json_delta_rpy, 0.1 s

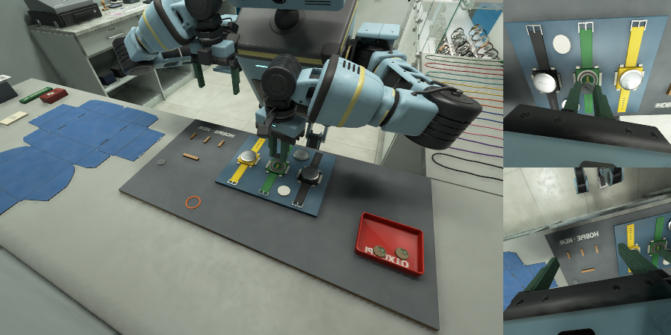R 341 -129 180, 0 0 -100, 0 100 0, 110. L 443 103 78, 0 0 -100, -25 -97 0, 23. Base. Camera 869 262 493, -61 -35 -71, -45 89 -5

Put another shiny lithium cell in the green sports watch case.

{"left": {"position": {"x": 0.0, "y": 0.1, "z": -5.9}, "grip": 0.18}}
